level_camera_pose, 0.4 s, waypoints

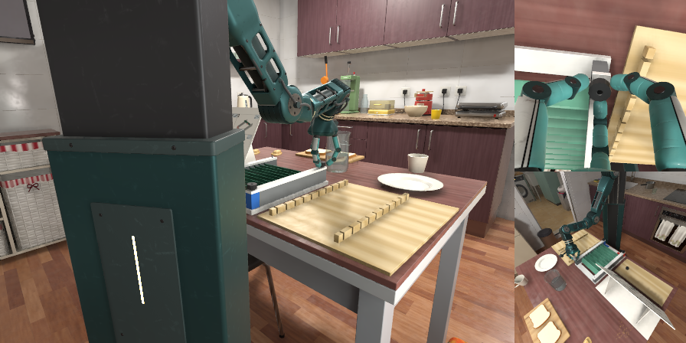R 219 234 976, 1 100 0, 35 -1 -94, 30, tips 0 -24 153, 20 11 152, -20 11 153. Base. Camera 322, -1 26 97, 100 2 0
R555559494501600500535499406030t500500500i500500500m500500500 B500500500

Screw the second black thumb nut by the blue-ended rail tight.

R555558494500600500588500453010t500506499i496498500m505497499
